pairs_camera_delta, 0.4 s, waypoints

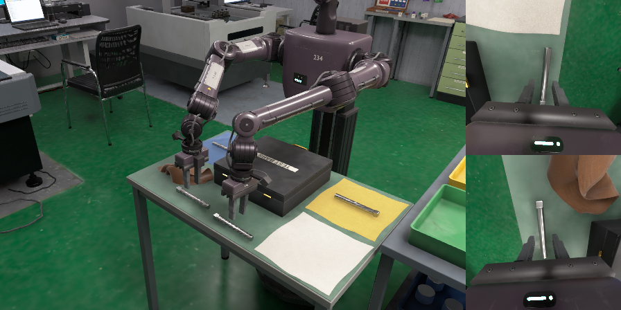R -139 94 1339, -4 89 45, 68 -31 67, 36. L 13 177 1199, -8 91 42, -68 26 -69, 36. Base. Camera 797, 1 -88 -48

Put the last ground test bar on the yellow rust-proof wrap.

R: position x=+0 y=+36 z=+12 rotation rx=-0.1 ry=+0.0 rz=+0.1 | L: position x=-12 y=+28 z=+19 rotation rx=-0.1 ry=-0.1 rz=+0.1 | base forward=+0 left=+0 turn_left=+0.0
